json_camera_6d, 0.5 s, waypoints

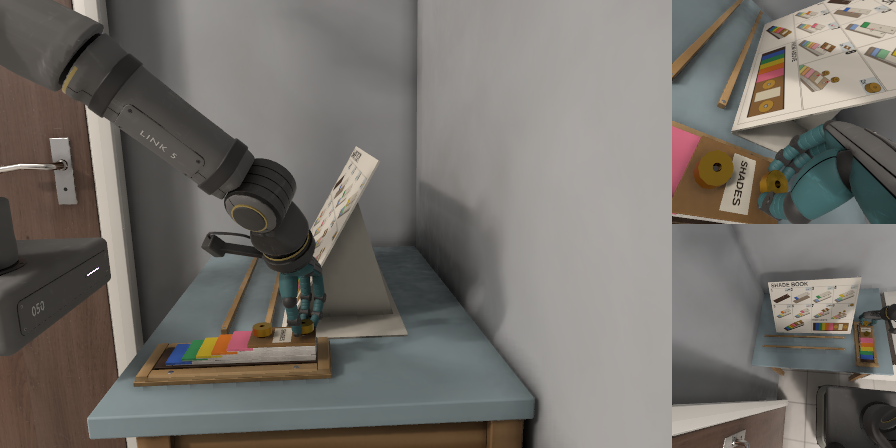R -43 133 676, 3 98 20, 42 -19 89, 18, tips 13 21 104, 20 51 105, 5 53 105. Base. Camera 1101, -3 -98 -20
{"arm": {"position": [-0.043, 0.133, 0.676], "rotation": [-0.909, -0.059, 0.413, 0.416, -0.189, 0.890], "gripper": 0.018, "thumb": [0.013, 0.021, 0.104], "index": [0.020, 0.051, 0.105], "middle": [0.005, 0.053, 0.105]}, "base": [0.000, 0.000, 0.000]}

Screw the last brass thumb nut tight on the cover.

{"arm": {"position": [-0.043, 0.134, 0.674], "rotation": [0.117, -0.205, 0.972, 0.993, 0.000, -0.119], "gripper": 0.003, "thumb": [0.014, 0.034, 0.101], "index": [0.019, 0.046, 0.103], "middle": [0.005, 0.045, 0.102]}, "base": [0.000, 0.000, 0.000]}
